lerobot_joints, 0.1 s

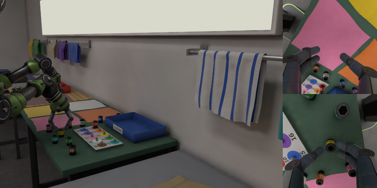R joints -48 -7 108 -36 -82 -118, 372 9 48, 0 0 -100, -97 26 0, 28, tips 0 -22 144, 12 23 146, -12 22 146. L joints 2 -14 129 -19 -80 -153, 416 268 134, 0 0 -100, 85 53 0, 45, tips 0 32 145, 12 -30 147, -12 -30 147. Torso joints 717. Base. Camera 41 -1241 487, 53 82 -21, 84 -54 0
{"right_j1.pos": -48.2, "right_j2.pos": -7.2, "right_j3.pos": 108.4, "right_j4.pos": -35.5, "right_j5.pos": -82.2, "right_j6.pos": -118.1, "right_grip.pos": 22, "right_thumb_x.pos": 0.0, "right_thumb_y.pos": -22.2, "right_thumb_z.pos": 144.4, "right_index_x.pos": 11.5, "right_index_y.pos": 22.6, "right_index_z.pos": 145.9, "right_middle_x.pos": -11.5, "right_middle_y.pos": 22.3, "right_middle_z.pos": 145.8, "left_j1.pos": 2.0, "left_j2.pos": -13.5, "left_j3.pos": 128.8, "left_j4.pos": -19.0, "left_j5.pos": -79.8, "left_j6.pos": -152.6, "left_grip.pos": 36, "left_thumb_x.pos": 0.0, "left_thumb_y.pos": 31.7, "left_thumb_z.pos": 145.3, "left_index_x.pos": 11.5, "left_index_y.pos": -30.4, "left_index_z.pos": 146.7, "left_middle_x.pos": -11.5, "left_middle_y.pos": -30.4, "left_middle_z.pos": 146.7, "t1.pos": 716.7, "forward.pos": 0.0, "left.pos": 0.0, "turn_left.pos": 0.0}

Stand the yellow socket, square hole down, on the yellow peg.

{"right_j1.pos": -48.1, "right_j2.pos": -7.4, "right_j3.pos": 106.3, "right_j4.pos": -35.7, "right_j5.pos": -80.3, "right_j6.pos": -116.8, "right_grip.pos": 27, "right_thumb_x.pos": 0.0, "right_thumb_y.pos": -26.6, "right_thumb_z.pos": 145.6, "right_index_x.pos": 11.5, "right_index_y.pos": 24.9, "right_index_z.pos": 146.6, "right_middle_x.pos": -11.5, "right_middle_y.pos": 24.7, "right_middle_z.pos": 146.5, "left_j1.pos": 2.0, "left_j2.pos": -13.5, "left_j3.pos": 128.8, "left_j4.pos": -19.0, "left_j5.pos": -79.8, "left_j6.pos": -152.6, "left_grip.pos": 36, "left_thumb_x.pos": 0.0, "left_thumb_y.pos": 32.0, "left_thumb_z.pos": 145.4, "left_index_x.pos": 11.5, "left_index_y.pos": -30.7, "left_index_z.pos": 146.8, "left_middle_x.pos": -11.5, "left_middle_y.pos": -30.7, "left_middle_z.pos": 146.8, "t1.pos": 716.7, "forward.pos": 0.1, "left.pos": 0.0, "turn_left.pos": 0.0}
